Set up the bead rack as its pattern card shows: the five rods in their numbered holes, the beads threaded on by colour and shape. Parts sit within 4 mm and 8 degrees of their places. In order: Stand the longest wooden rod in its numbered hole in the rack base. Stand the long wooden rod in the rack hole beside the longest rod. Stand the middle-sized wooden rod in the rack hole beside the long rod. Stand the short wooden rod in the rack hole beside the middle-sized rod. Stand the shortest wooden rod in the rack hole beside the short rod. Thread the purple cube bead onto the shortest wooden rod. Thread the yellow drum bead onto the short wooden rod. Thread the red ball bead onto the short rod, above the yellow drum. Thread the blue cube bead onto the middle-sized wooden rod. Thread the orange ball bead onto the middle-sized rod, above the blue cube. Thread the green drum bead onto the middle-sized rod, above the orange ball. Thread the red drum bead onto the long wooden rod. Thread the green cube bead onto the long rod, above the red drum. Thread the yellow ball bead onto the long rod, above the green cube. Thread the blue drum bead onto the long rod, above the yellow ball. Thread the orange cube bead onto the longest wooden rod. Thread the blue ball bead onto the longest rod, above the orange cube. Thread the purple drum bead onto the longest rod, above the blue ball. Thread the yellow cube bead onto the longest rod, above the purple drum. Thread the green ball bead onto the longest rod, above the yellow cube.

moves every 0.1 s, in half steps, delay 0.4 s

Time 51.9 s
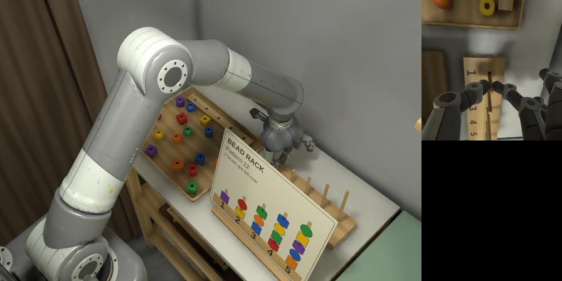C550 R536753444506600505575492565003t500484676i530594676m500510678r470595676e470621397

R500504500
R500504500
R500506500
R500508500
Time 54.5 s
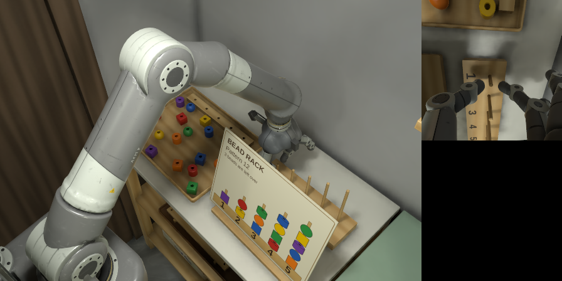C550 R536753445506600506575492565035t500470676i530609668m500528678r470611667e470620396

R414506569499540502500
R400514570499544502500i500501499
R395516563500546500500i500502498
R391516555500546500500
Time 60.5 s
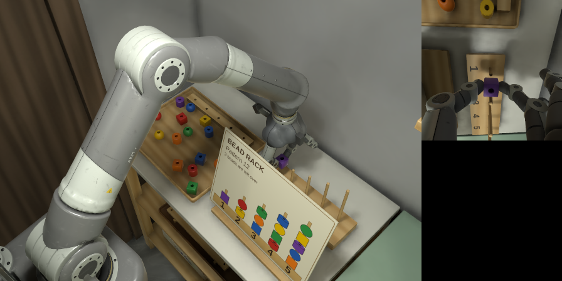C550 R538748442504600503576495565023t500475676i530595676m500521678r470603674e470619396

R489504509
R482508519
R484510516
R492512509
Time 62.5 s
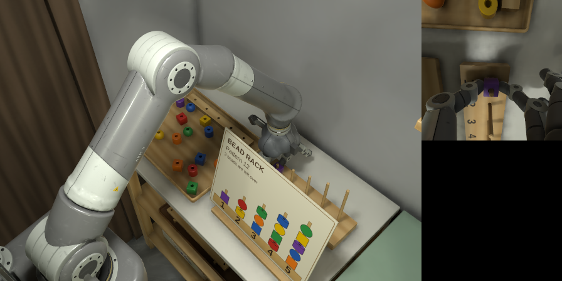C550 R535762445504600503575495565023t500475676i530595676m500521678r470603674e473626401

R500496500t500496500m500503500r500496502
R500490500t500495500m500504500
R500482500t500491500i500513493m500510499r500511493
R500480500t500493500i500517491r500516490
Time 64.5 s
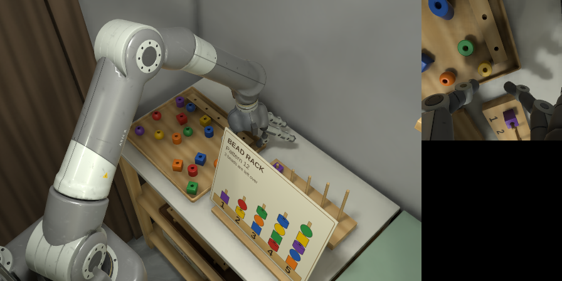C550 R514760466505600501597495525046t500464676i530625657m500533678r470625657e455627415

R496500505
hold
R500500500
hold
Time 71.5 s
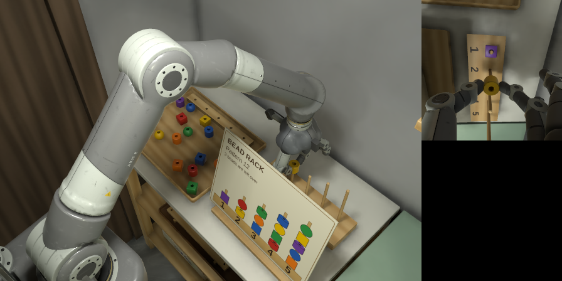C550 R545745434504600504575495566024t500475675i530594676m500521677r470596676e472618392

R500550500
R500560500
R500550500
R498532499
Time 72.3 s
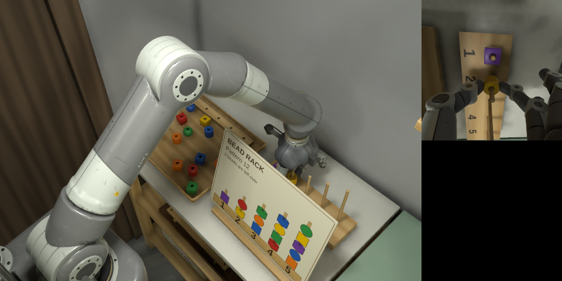C550 R545761434504600503575495566024t500475675i530594676m500521677r470596676e478626396

hold
Rt500505498m500494498
R500502500t500501500m500499500
Rt500498500m500501500
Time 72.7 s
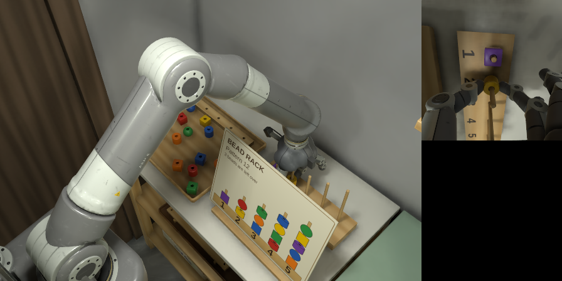C550 R545762434504600504575495566024t500475675i530594676m500521677r470596676e478626396

Rt500497500m500502500
R500496500t500496500m500503500
R500488500t500492500i500509496m500509500r500508496
R498468499t500491500i500519490m500510500r500517490
R498452499r500522486
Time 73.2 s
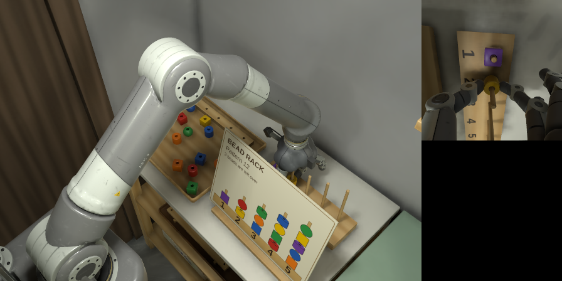C550 R545762434504600504575495566027t500473676i530594676m500524678r470596676e478626396

R499446502i500519488m500504500
R495450506i500512491r500512491
R486462514i500509492r500508494
R472474527i500504496
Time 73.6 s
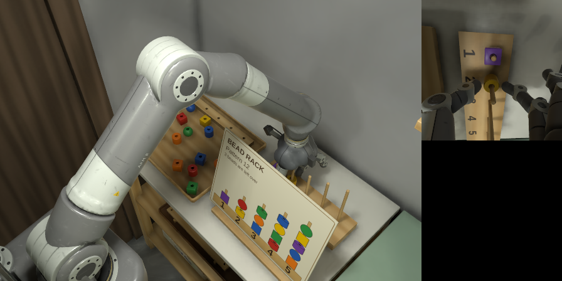C550 R545757434504600504575494566043t500466676i530607670m500532678r470607670e476623395

R452490551500498503500i500505496r500503498
R428500573503498503500i500508493
R415508583503498503500i500505496
R409512583503498503500r500501499
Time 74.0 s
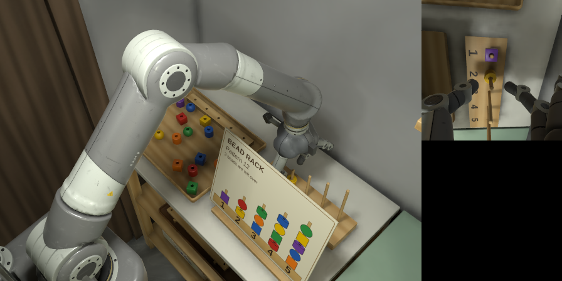C550 R542747436504600504575494566048t500463676i530619662m500534678r470623658e471619394

R408518582503498503500r500502498e461506537
R406518581503496503500
R406516578503496503500
R406516575503498503500r500503497
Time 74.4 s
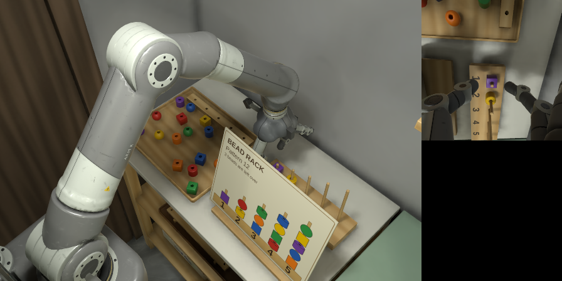C550 R526747452502600506575494566048t500463676i530624657m500534678r470623659e463618399

R401516574503498503500
R398516571503498503500
R398516568505496504500
R399516567505496504500
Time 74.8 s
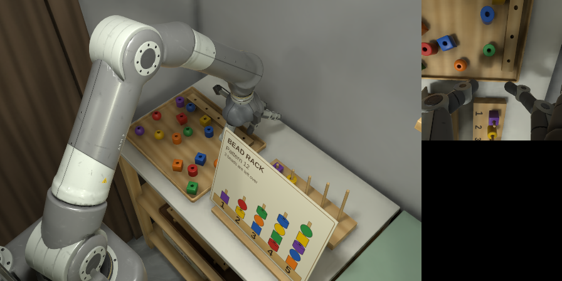C550 R506751470500600508573494568048t500463676i530624657m500534678r470622659e455620407

R398516566
R395518563503498503500
R393516562505498504500
R396516556505498504500
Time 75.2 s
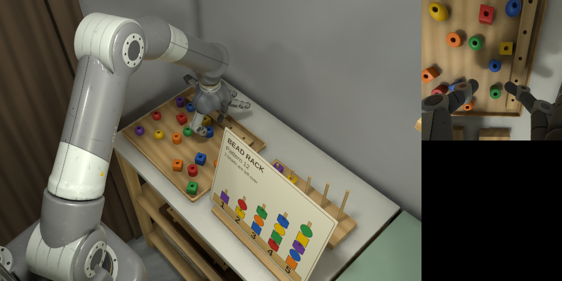C550 R483755486498599510572495569048t500463676i530624657m500534678r470622659e446623414

R406512549
R421512538503498503500
R444508526
R463506516502498501500
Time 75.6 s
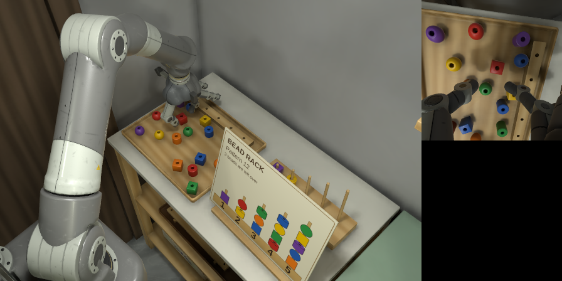C550 R460759499496599512571495570048t500463676i530624657m500534678r470622659e436627421

R477502512
R486500507
R496500502
hold
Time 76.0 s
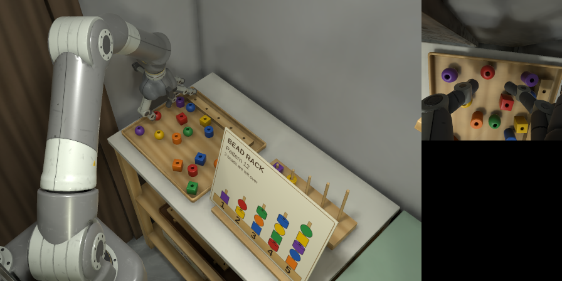C550 R444761507494599513570495571048t500463676i530624657m500534678r470622659e430630424

hold
R500514500t500505500m500495500r500502498
R501528498
R501532498m500495500
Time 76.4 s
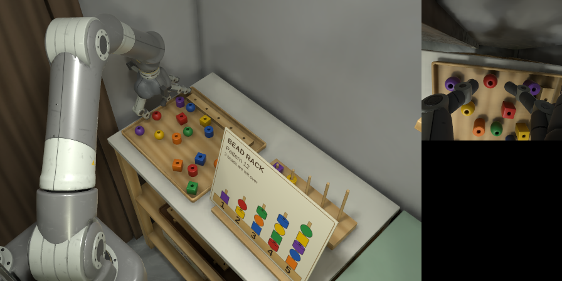C550 R442762508494599513570495571048t500463676i530624657m500534678r470622659e430631424

R500524500t500505500m500495500
R500512500502500501500t500504500m500495500
R500506500t500504500m500495500
Rt500504500m500495500
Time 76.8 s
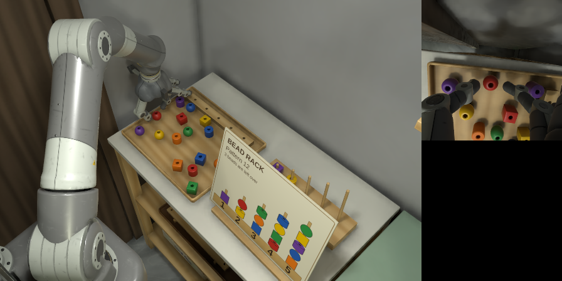C550 R442766508494599513570495571040t500467676i530624657m500530678r470621660e430633426

Rt500504500m500495500
Rt500501500m500498499
Rt500504499i500498502m500493498r500501499
R501498498t500507497i500494505m500487495r500497502
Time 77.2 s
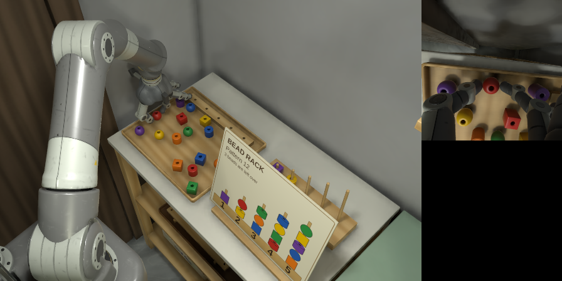C550 R442768508493599514570495571029t500472676i530624657m500524678r470621660e431634427

R501492498t500509497i500493506m500486495r500493505
R500480500t500510497i500492506m500486495r500493506
R500470500i500492506m500487496r500496503
R507462495i500492506r500498501
R518456491i500492505r500498501
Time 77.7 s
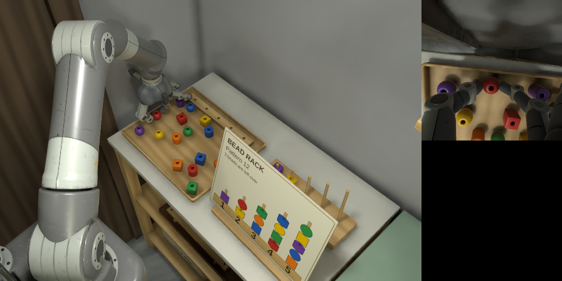C550 R442768508493599514570495571025t500473675i530621661m500522677r470617664e431634426

R540452481i500492505r500497502
R561454471i500493504r500495503
R583458457500502500500i500492504r500495503
R596464448e535470464
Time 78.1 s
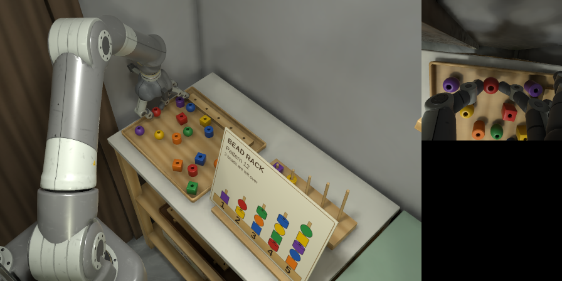C550 R443761508494599514570495571025t500474675i530611668m500522677r470609669e431629423

R601474442499502502500i500494503r500497502
R604480441497502500500i500494503r500497502
R604484438498504499500
R602488434r500500499
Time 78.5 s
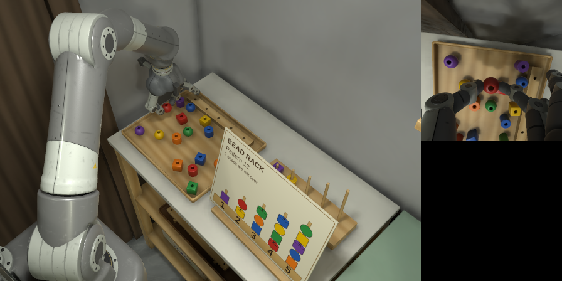C550 R458751500494599514571494571025t500474675i530601673m500522677r470605672e438622415

R602490432500502500500
R603492430499502502500r500499500
R599492429497504500500r500495502
R597492428
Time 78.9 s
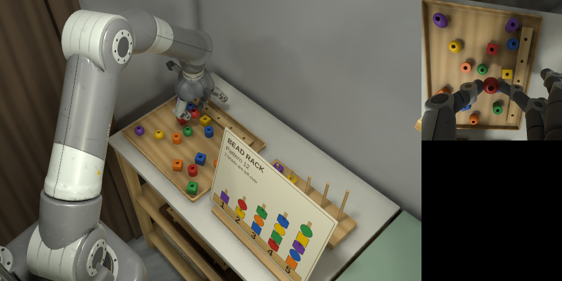C550 R481747487494599514572494569025t500474675i530595676m500522677r470602674e448618408

R596492426500502500500r500495502
R597492422500502500500
R594492419500504500500
R591492420
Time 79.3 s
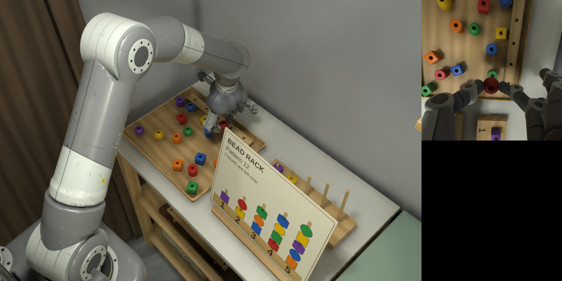C550 R503745471494599513573495568025t500474675i530595676m500522677r470599674e458616401

R589492418498502499500
R587494419498502499500
R575494427
R561494436500502500500
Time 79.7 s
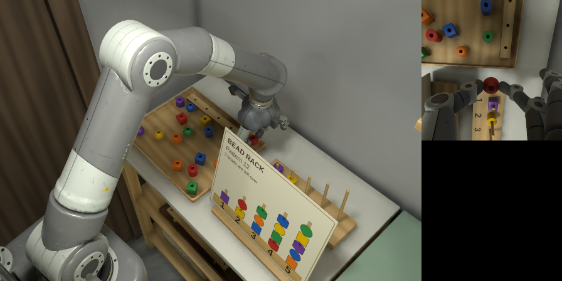C550 R524743454494599514575495566025t500474675i530595676m500522677r470596676e467616393

R546494455
R530498470500502500500
R517500483
R509498489
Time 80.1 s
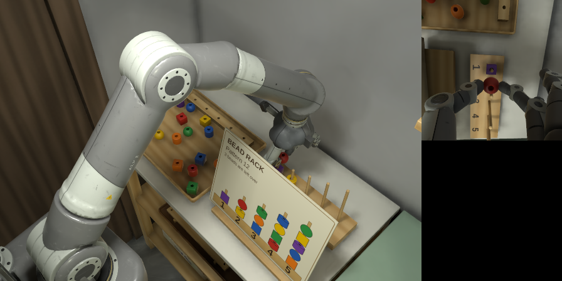C550 R542742437495599514575495566025t500474675i530595676m500522677r470596676e475618387

hold
R501500498
hold
hold
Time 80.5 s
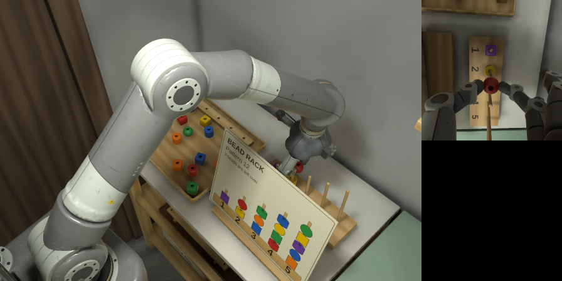C550 R548741431495599514576495565025t500474675i530595676m500522677r470596676e477619385

R491504511
R483508520
R485510518
R492510509
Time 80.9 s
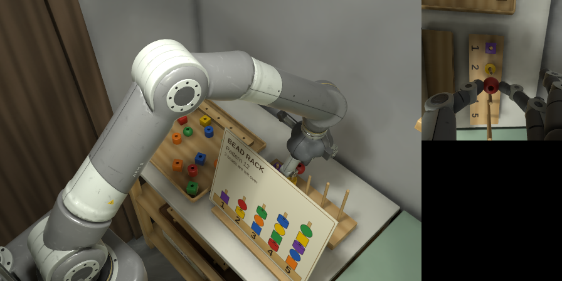C550 R548741430495599514576495565025t500474675i530595676m500522677r470596676e478619385

R497510503
R499510502
R499512502
R500516500
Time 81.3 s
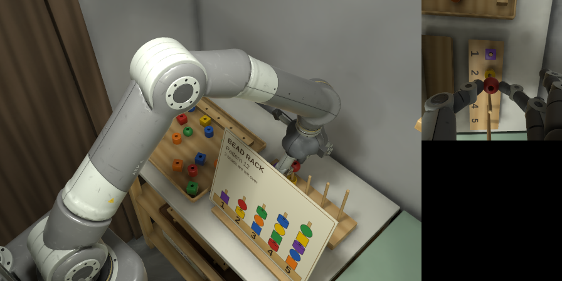C550 R545743434495599514576495565025t500474675i530595676m500522677r470596676e477619386

R501524498
R500532500
R498534499
R500530500
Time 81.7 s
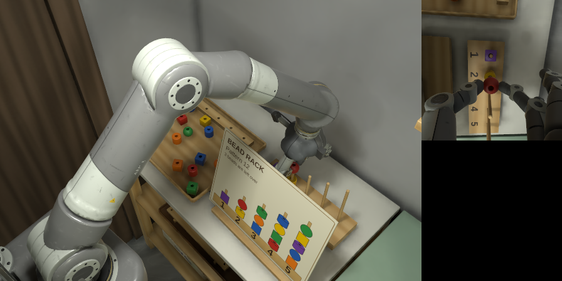C550 R545746434495599514576495565025t500474675i530595676m500522677r470596676e478620387

R500520500
R500510500
hold
hold
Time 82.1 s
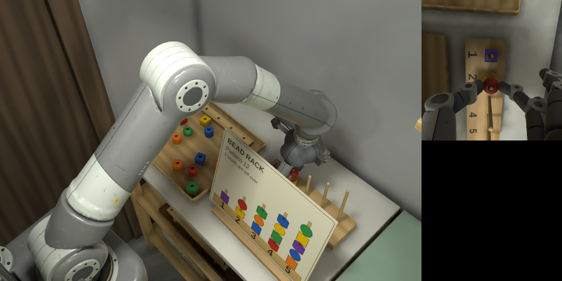C550 R545753434495599514576495565025t500474675i530595676m500522677r470596676e481623388

hold
R500500500t500504499m500493498
R500502500t500499500m500499500
Rt500498500m500501500
R498500499t500497500m500503500
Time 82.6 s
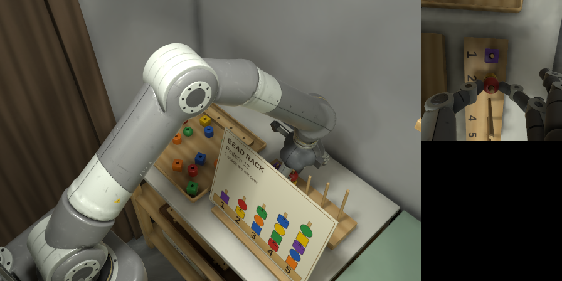C550 R545755434495599514576495565025t500474675i530595676m500522677r470596676e481624389

R498496499t500496500m500504500
R500490500t500493500i500509496m500508500r500508496
R500484500t500495500i500517491r500516491
R500482500i500521487m500505500r500517490
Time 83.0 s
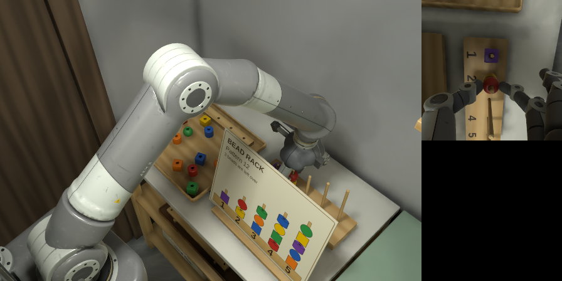C550 R545755434495599514576495565029t500472675i530595676m500524678r470596676e481624389

R497482503500498500500i500518487r500516489
R496486507500494500500i500512491r500512491
R491490516500488500500i500508493m500501500r500509493
R484494526498480499500i500505496r500506496
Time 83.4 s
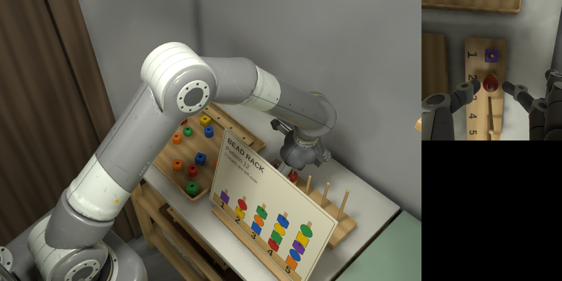C550 R545752434495599514576495565042t500466675i530610669m500531678r470609668e480622388

R469498547497462497500r500504497e488504524
R454504564497446497500i500504496r500502498
R446510567498440496500i500502498
R443512559498440496500i500502498r500504496
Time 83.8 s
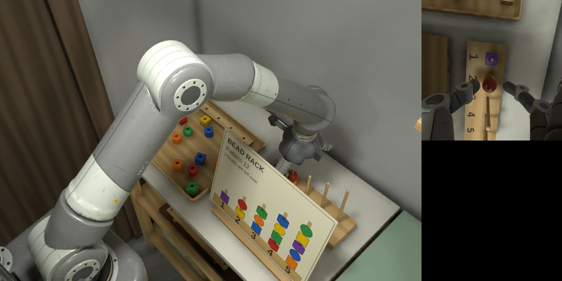C550 R543749437494599513569495572043t500466675i530621660m500532678r470622659e479622388

R439512554498440496500r500505496
R438512549498438496500
R434512541501438496500
R432512534501440496500
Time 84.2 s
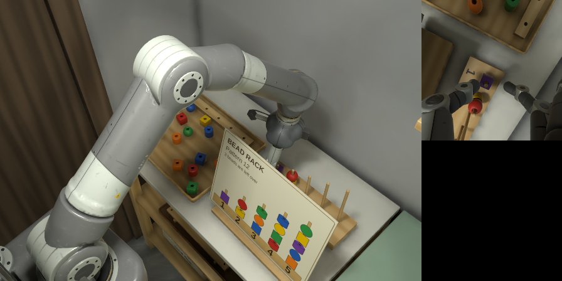C550 R532751451492599508532495595043t500466675i530622659m500533678r470620661e476623394

R427510528501440496500
R425512524501440496500
R425512515501440496500
R423512508503438497500
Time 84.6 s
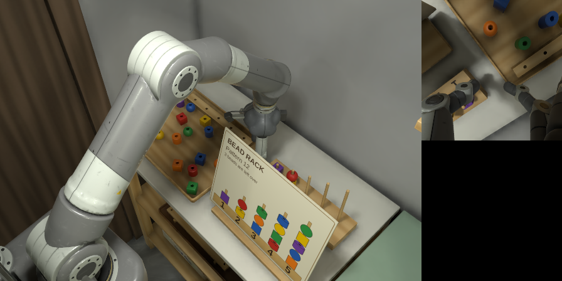C550 R517754460492600504485495599043t500466675i530623659m500533678r470625657e473623398

R418512501503438497500
R417512496503442497500
R426512492501448498500
R438510490503458500500
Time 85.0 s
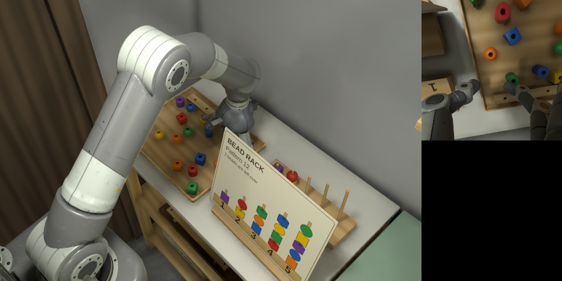C550 R500757464494600502441495580043t500466675i530623659m500533678r470625657e469621398

R455508491503470500500
R468504491500478500500
R480502496500486500500
R488502498500494500500
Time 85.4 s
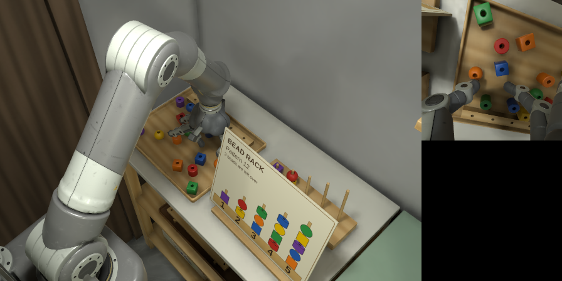C550 R484759462495600502414495551043t500466675i530623659m500533678r470625657e465618397

hold
hold
hold
R500514500t500504500i500502498m500495500
